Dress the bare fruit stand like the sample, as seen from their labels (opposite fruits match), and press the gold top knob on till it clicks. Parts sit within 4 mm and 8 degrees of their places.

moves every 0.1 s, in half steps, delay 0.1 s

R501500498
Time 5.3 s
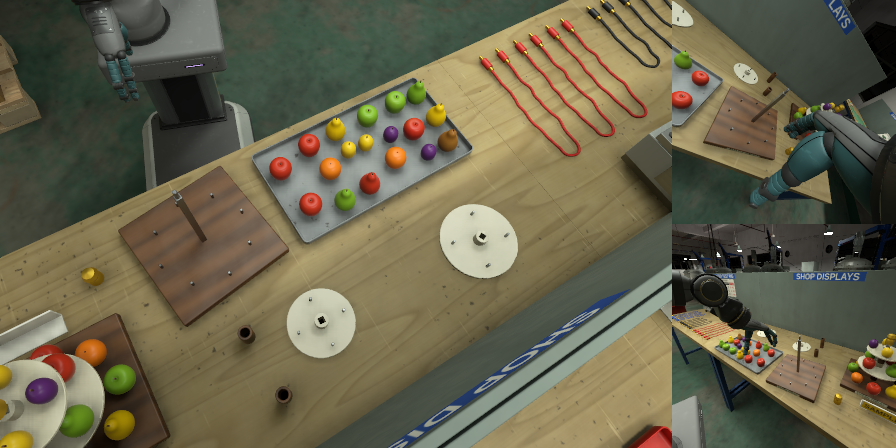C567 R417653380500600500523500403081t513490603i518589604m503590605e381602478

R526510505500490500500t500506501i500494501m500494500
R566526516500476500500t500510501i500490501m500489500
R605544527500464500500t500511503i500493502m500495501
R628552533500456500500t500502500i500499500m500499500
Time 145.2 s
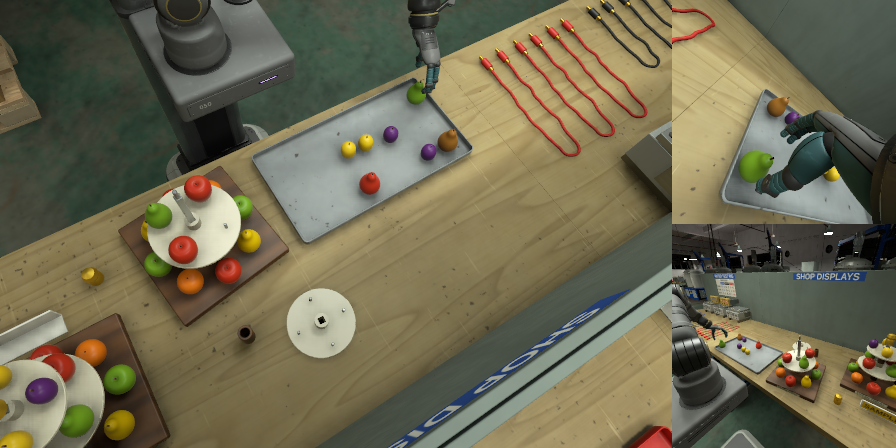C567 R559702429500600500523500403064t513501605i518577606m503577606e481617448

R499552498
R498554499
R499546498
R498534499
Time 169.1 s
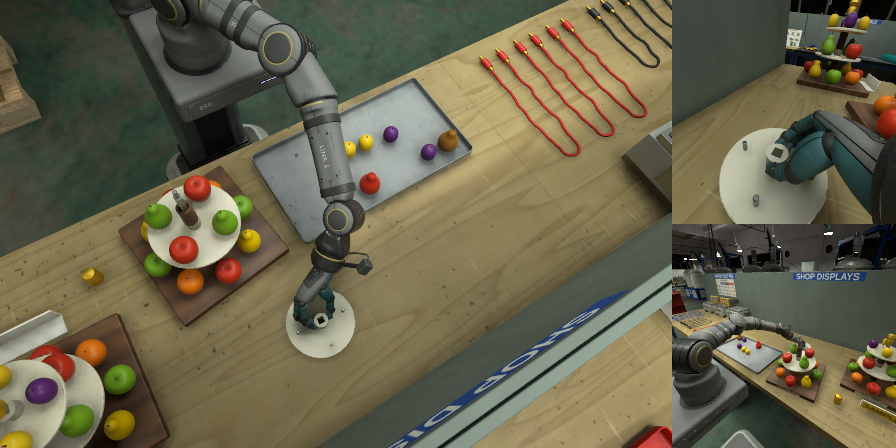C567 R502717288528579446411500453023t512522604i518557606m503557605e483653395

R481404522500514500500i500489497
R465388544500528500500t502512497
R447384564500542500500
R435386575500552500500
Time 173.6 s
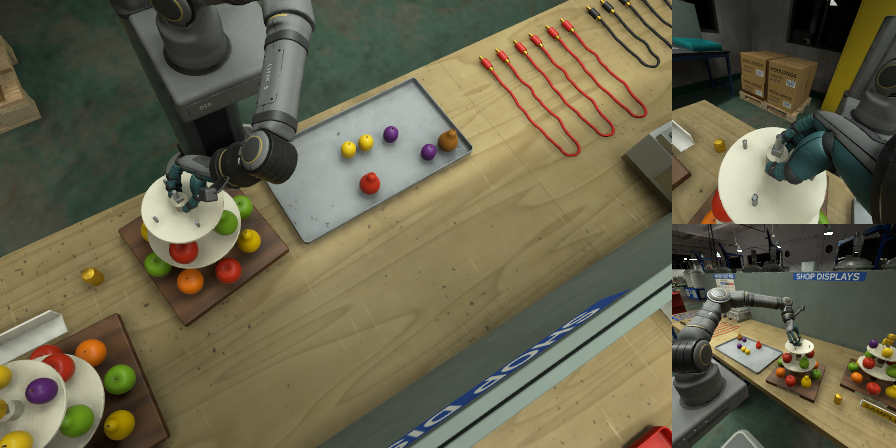C567 R441671329456581460434501575022t513521604i518556605m503556604e481623407

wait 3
Rt501509498i499492498
R498498499t500503500i500497500m500499500
Rt500499500i500501500m500501500
Rt500499500i500501500m500502500
Rt500499500i500502500m500503500
R501496502t500498500i500502500m500503500
R512476516t500495500i500507500m500506501
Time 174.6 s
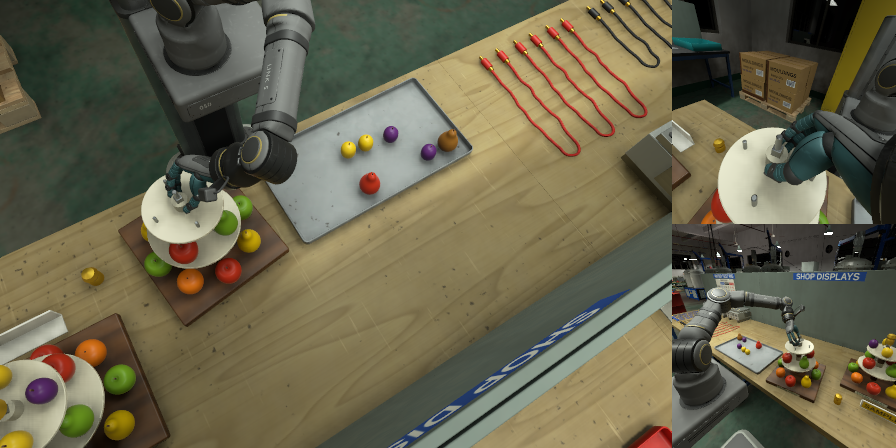C567 R441671329456581461434501575026t513519605i518558606m503558604e481623407

R525458536500496500500t500489500i500511500m500511501
R530464577505478495500t500490500i499511500m500511501
R531490612511456491500
R543522630516438488500
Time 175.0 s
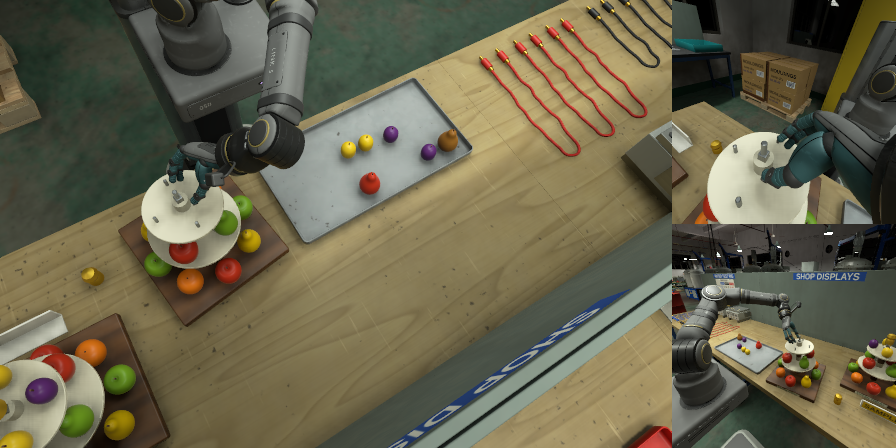C567 R444666335458581459431501573045t513510605i518568606m503568606e482619414

R564540628520428489500
R592548611521424491500e443450631
R611548593523424492500
R624546578524424494500
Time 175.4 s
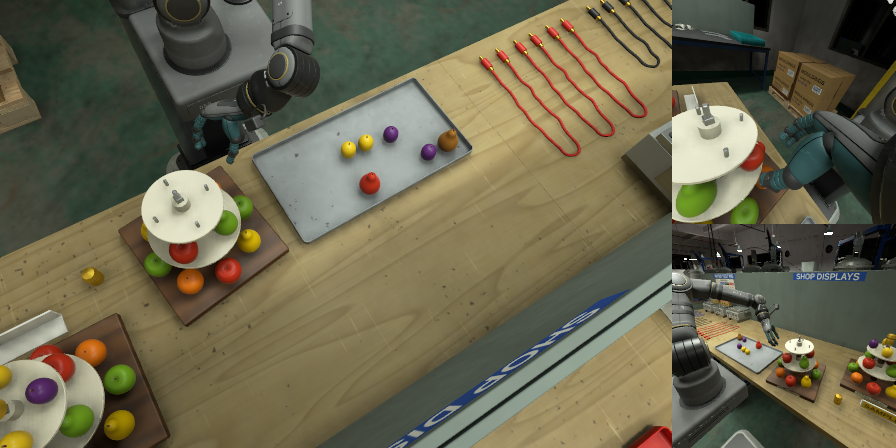C567 R455670356480587455409501541051t513508605i518571606m503571606e475608441

R631546567524424496500
R634544564525424499500
R637544561525424501500
R637542561524424505500
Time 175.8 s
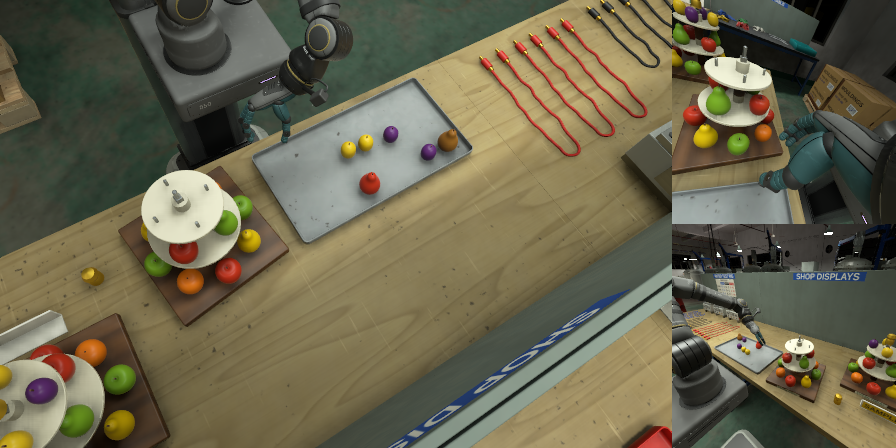C567 R477679368501593463400500498051t513508605i518571606m503571606e468604452

R639542561521424506500
R639542561521424508500
R641544560520424510500
R641544560520424512500
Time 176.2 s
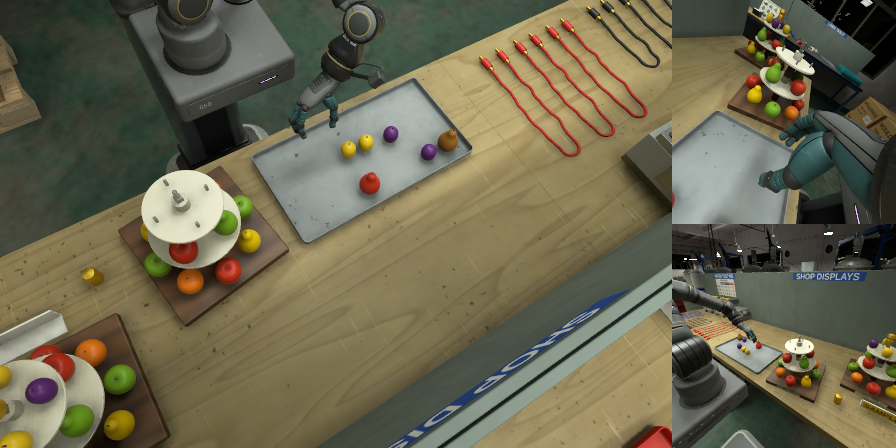C567 R501686380510597478411499455051t513508605i518571606m503571606e469606454

R641544560519424514500
R639542559517424515500
R634544556514426516500
R614550546510434515500
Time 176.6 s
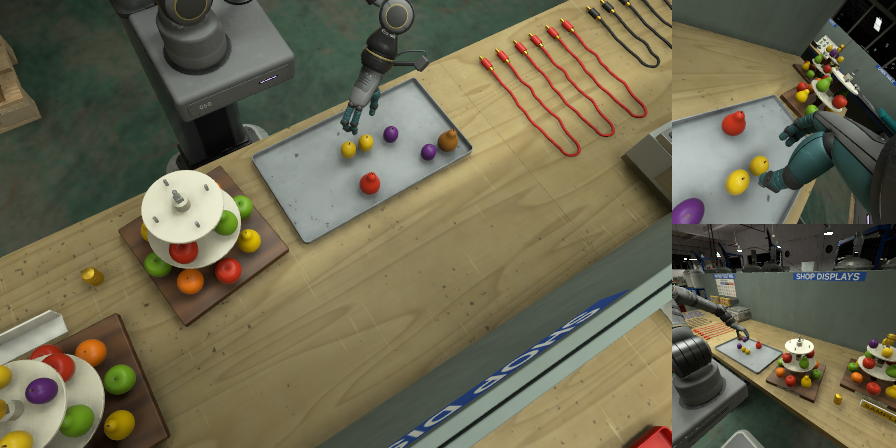C567 R525694391508599493439499421051t513508605i518571606m503571606e475612454

R587554537509444513500
R552540521504464507500
R525522509
hold
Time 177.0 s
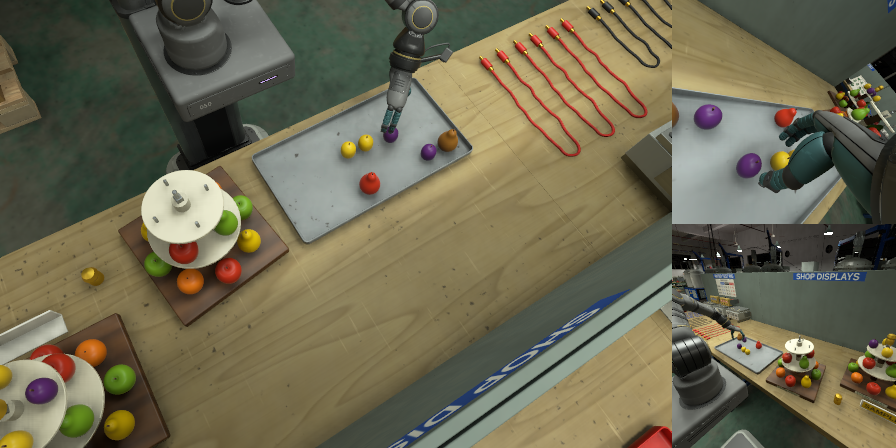C567 R541702399500600500469500405051t513508605i518571606m503571606e482620453

hold
hold
R499498496
hold
R499512496502500501500
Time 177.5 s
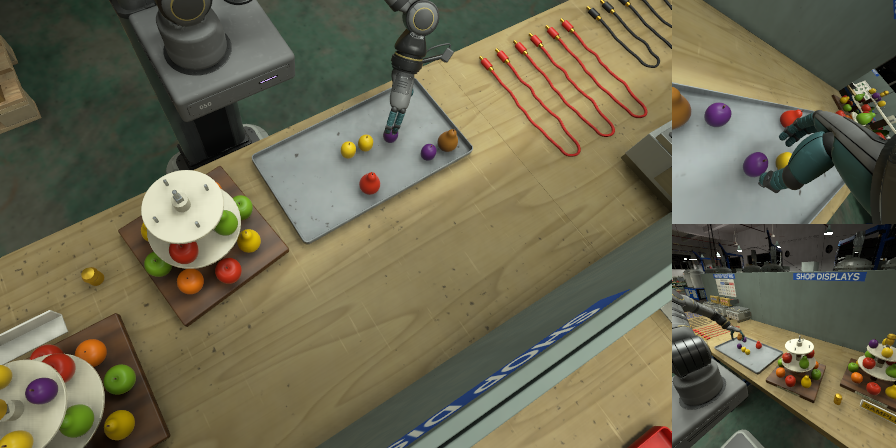C567 R542703399500600500471500404051t513508605i518571606m503571606e482620453

R499534498
R499554498
R501564498
R500556500
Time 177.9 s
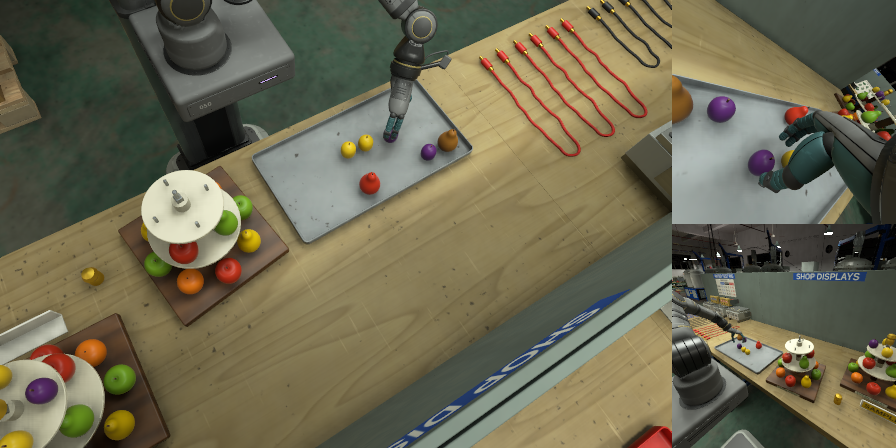C567 R542709399500600500471500404051t513508605i518571606m503571606e484623452

R498544499
R498526499
hold
R499504498
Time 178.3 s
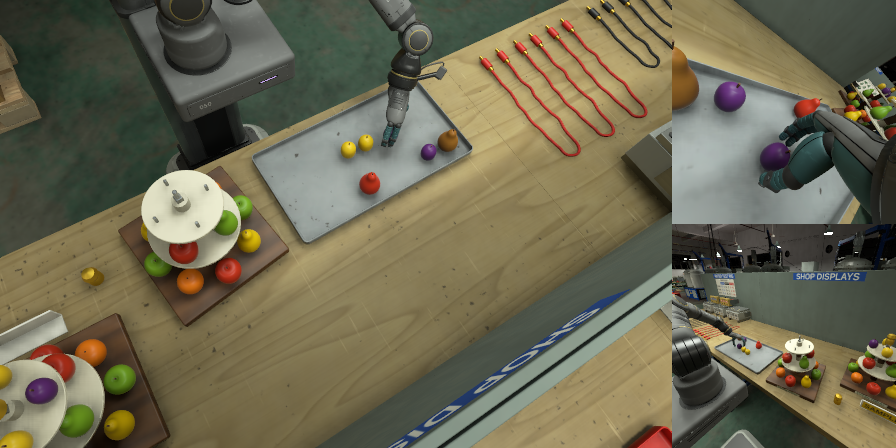C567 R542716399500600500471500404051t513508605i518571606m503571606e486627452

hold
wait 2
R500500500t500503500i500499500m500497500
Rt500508500i500493500m500491500
Rt500512500i500490500m500488500
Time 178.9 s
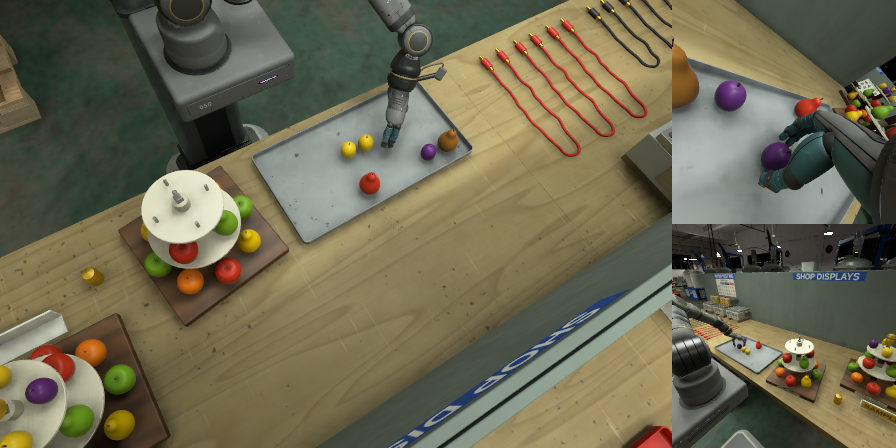C567 R542716399500600500471500404050t513508605i518571606m503571606e486627452

R499500498t500511500i500489500m500487500
Rt500511500i500487500m500487500
R499494498t500498499i500486499m500499499
R497466497t500505499i500498499m500498498
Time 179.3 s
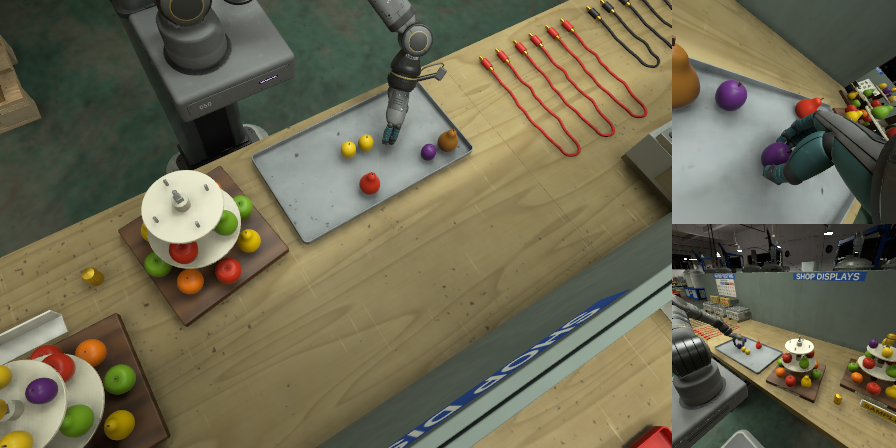C567 R542716399500600500471500404030t513517605i518560606m503559607e486628452

R492432492t501512497i500498498m500498498
R465408468500496500500t502516497i500499498m500497499
R436406439500494500500t501511498m500497499
R410416415500492500500i499495499
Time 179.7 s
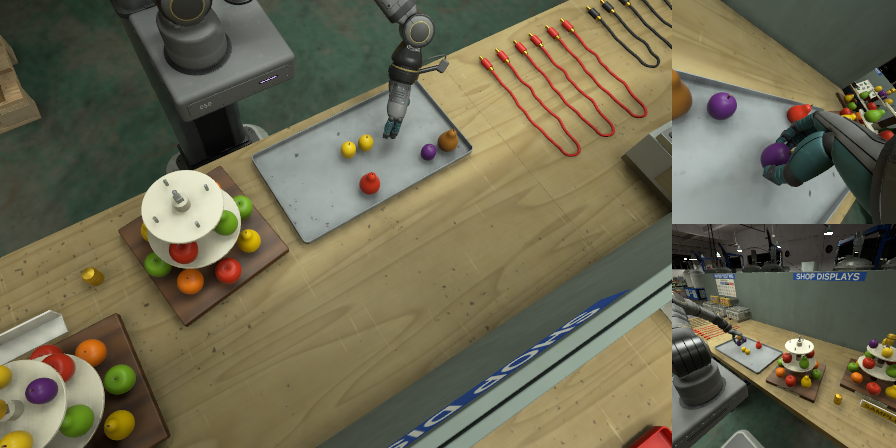C567 R541708397500600500472500404029t513517604i518559605m503559605e483622452

R396426403500492500500t500510498i499494498m501495498
R391432399500492500500t500511498i499493499
R389434399499492502500t501512498
R389434399499492502500i500493499
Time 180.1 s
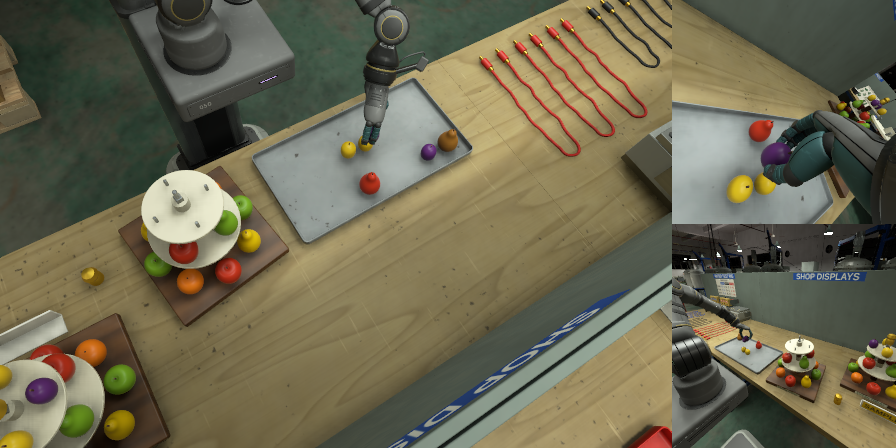C567 R525694382501600500477500403029t513517604i517559605m503559605e473607448

R389434399499492502500
R392436397500492500500
R392436397500492500500
R392436397500492500500
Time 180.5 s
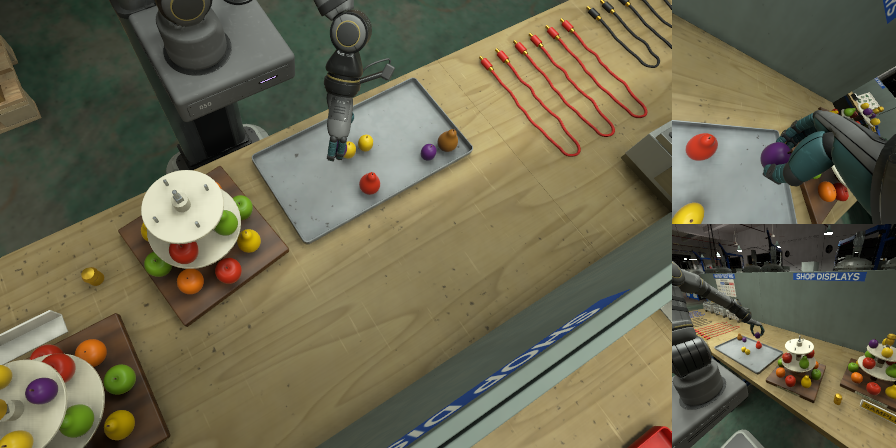C567 R507683365500600500482500402029t513517604i518559606m504559605e461597440

R389436399499492502500
R389434399499492502500
R389436399499492502500
R389434399500492500500
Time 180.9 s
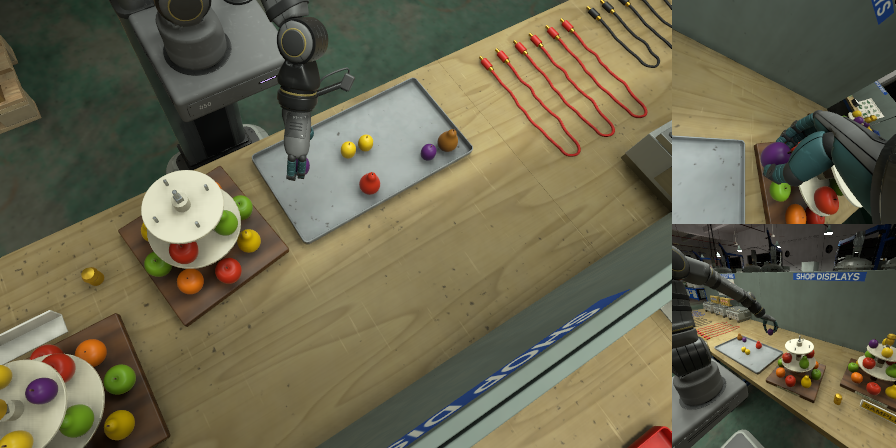C567 R488672348500600501486501401029t513517604i518559606m504559605e447591431

R389436401498492499500
R385438406498492499500
R380442410500492500500
R368448422499492502500
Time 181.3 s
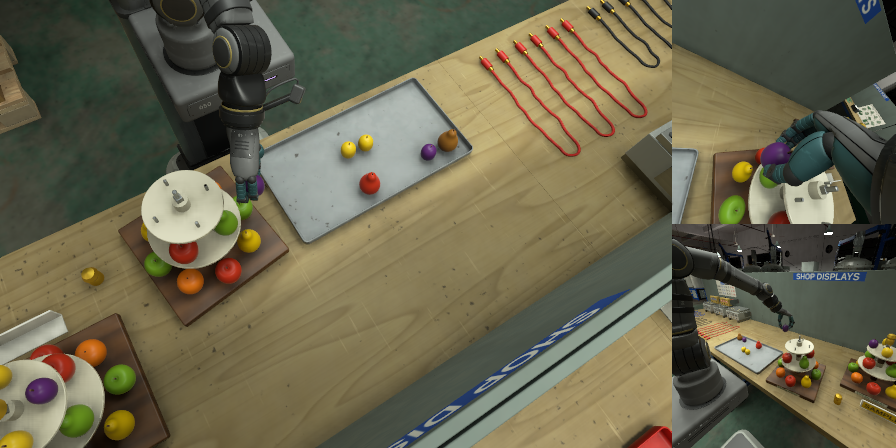C567 R470661332500600500491500400029t513517604i518559606m504559605e439589426

R360458436499492502500
R353482461498492501500
R355508483498492499500
R387540498500492500500
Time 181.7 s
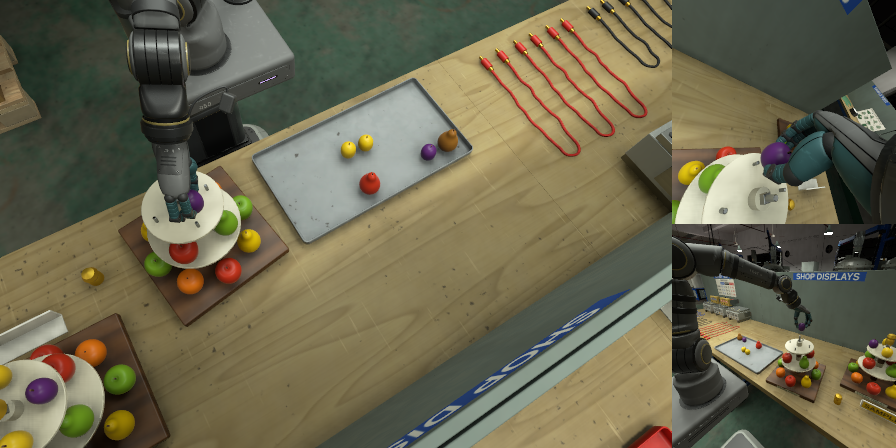C567 R447654321500600501496501400029t513517604i518559606m504559605e437589422

R425560502500494500500
R463554500499496502500
hold
R496510499
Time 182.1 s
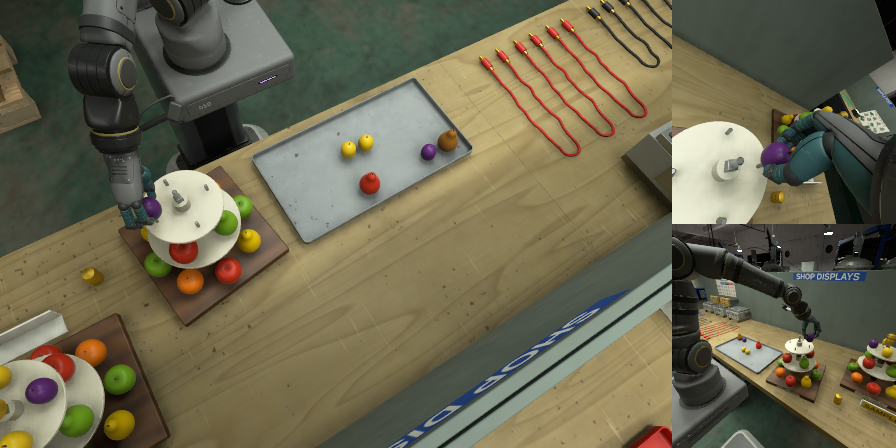C567 R431662320500600500499500400029t513517604i518559606m504559605e435590420

hold
hold
hold
hold
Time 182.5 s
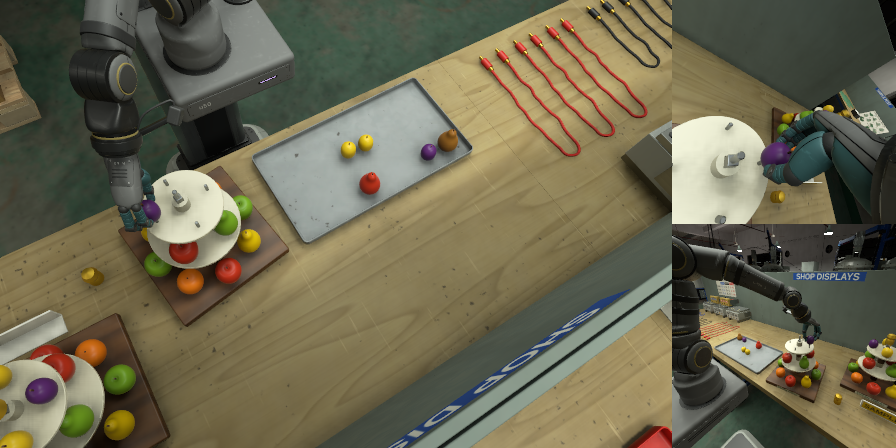C567 R431663320500600500500500400029t513517604i518559606m504559605e436590420

R502504501500500506500
R502508501501500511500
R504514501501500511500
R502520499500500506500
R501522498
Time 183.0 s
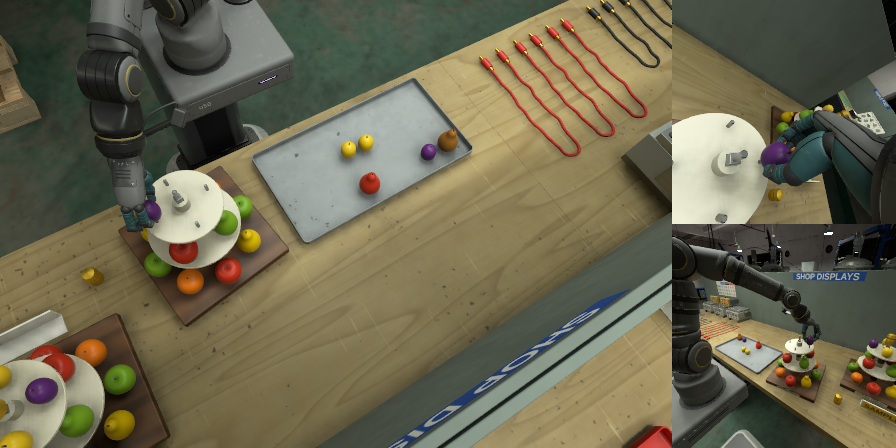C567 R431664321496600500500500400029t513517604i518559606m504559605e437590420

R499522498
R500518500
R500514500
hold
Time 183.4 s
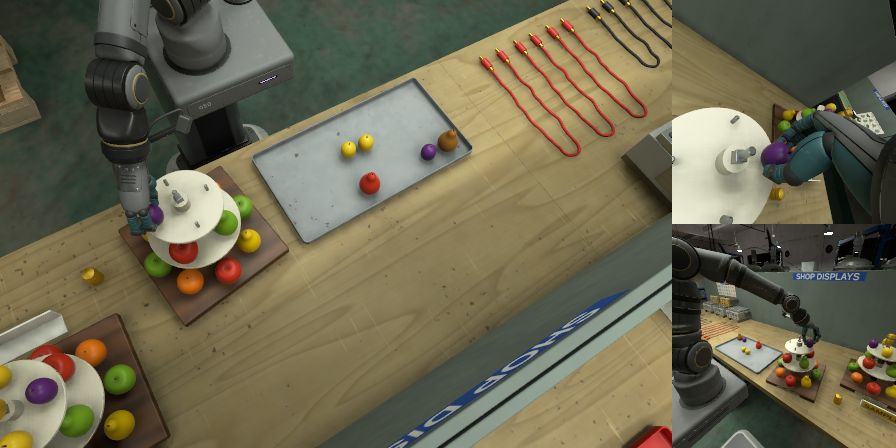C567 R431668321495600500500500400029t513517604i518559606m504559605e438590418

hold
hold
hold
Rt500506499i500497499m500497499
Rt500501500i500499500m500499500
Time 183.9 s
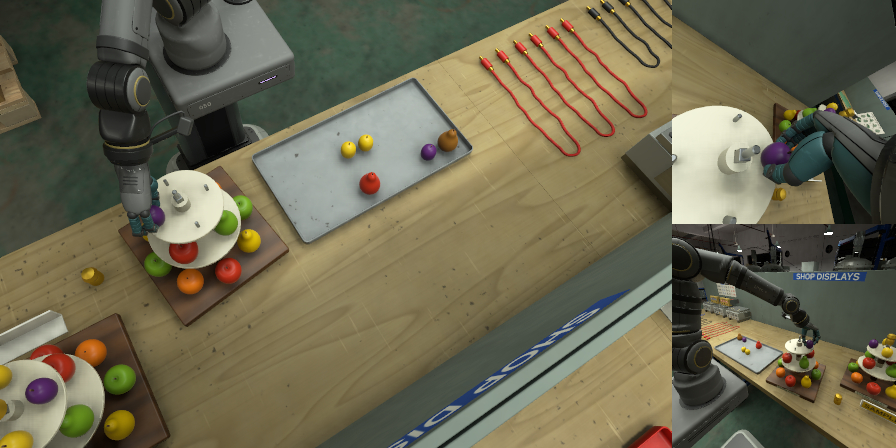C567 R431669321495600500500500400029t513517604i518559606m504559605e439591418

R501498498t500499500i500501500m500501500
Rt500499500i500502500m500502500
Rt500498500i500503500m500503500
R500494500t500497500i500503500m500503500
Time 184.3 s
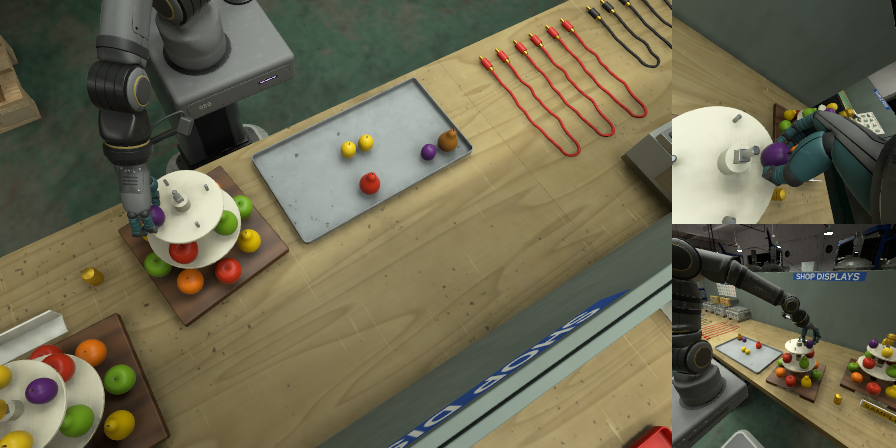C567 R431669320495600500500500400033t513515605i518561606m504561605e439591418

R500472500t500492500i500509500m500508500
R508446502i500509500m500509500
R536438518
R568450538501498498500
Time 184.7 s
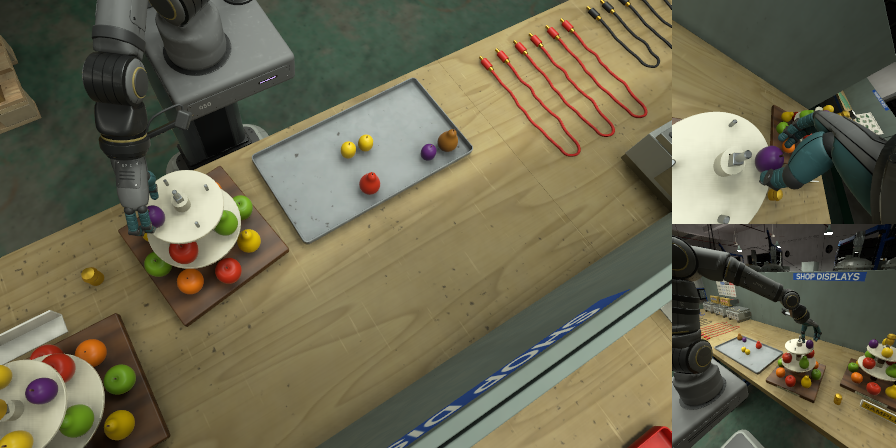C567 R432663321495600500500500400048t513509605i518570606m504569605e437590420

R595482555
R607516563
R614538567500498500500
R619550571501498498500
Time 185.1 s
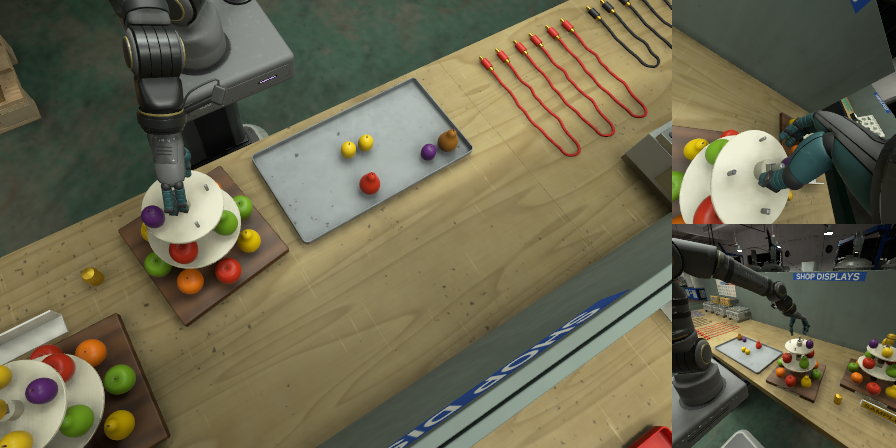C567 R447661330495600500501500400051t513508605i518571606m504571605e424589426

R619556573
R616558574501498496500
R616560576
R613560577501498496500
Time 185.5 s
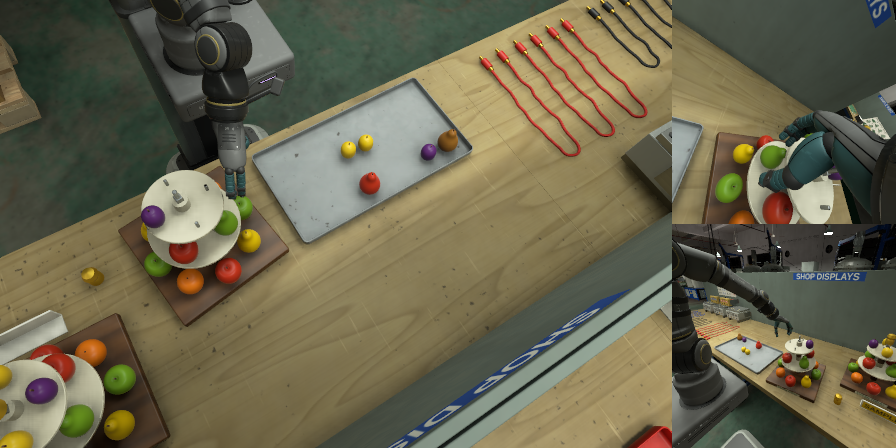C567 R467670342496600500502500400051t513508605i518571606m504571605e427588427

R612560581
R607560584501498496500
R606560588501496498500
R603560591501496496500
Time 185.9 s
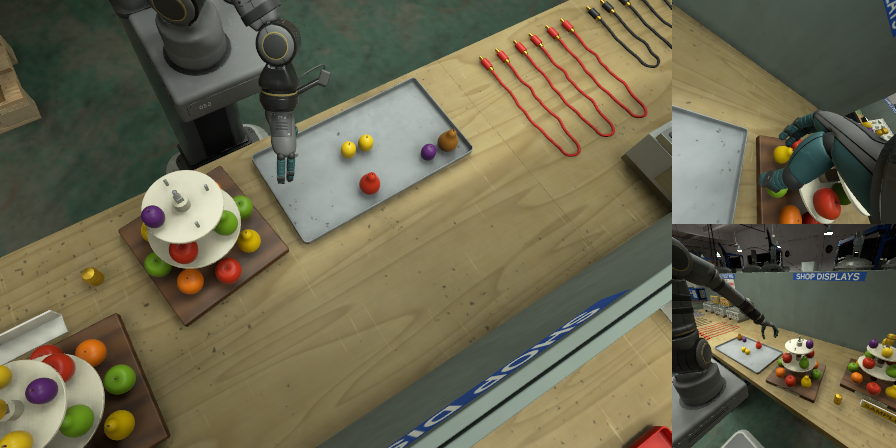C567 R486680356497600500503500400051t513508605i518571606m504571605e436589427

R600560594
R595558597501498496500
R591558598
R588560595501498498500e579530530
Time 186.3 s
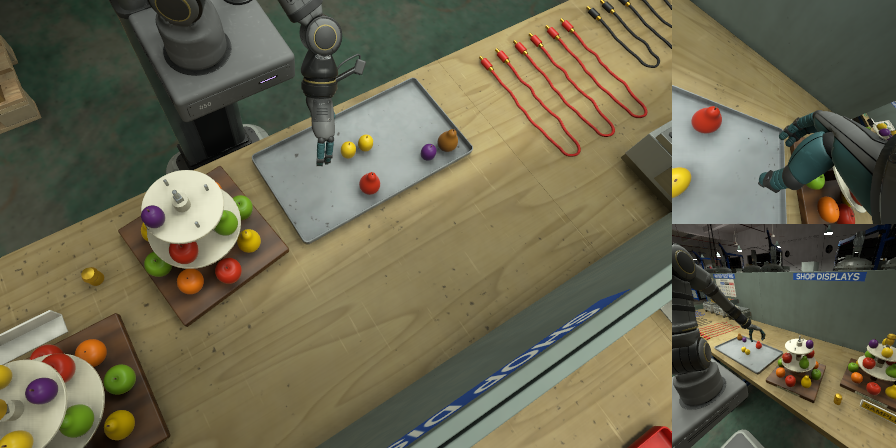C567 R503690372499600500504500400051t513508605i518571606m504571605e448591428

R573562581501498498500
R558562562
R534544536501498498500
R514524516
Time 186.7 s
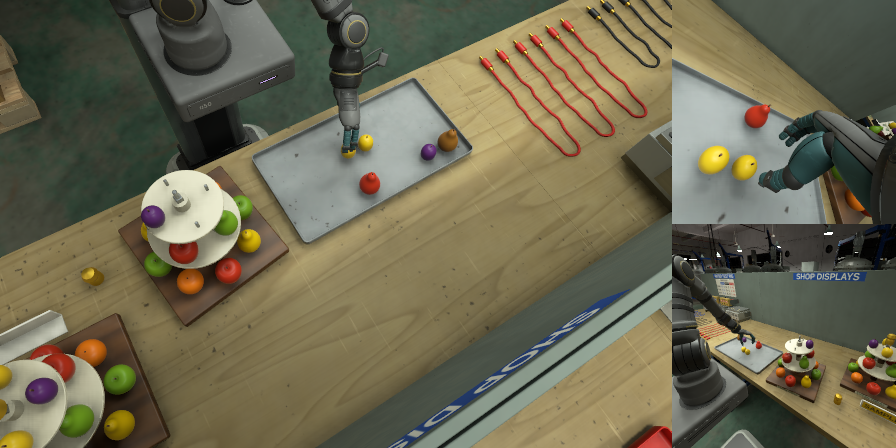C567 R516701386499600500505500400051t513508605i518571606m504571605e461596433

hold
hold
hold
hold
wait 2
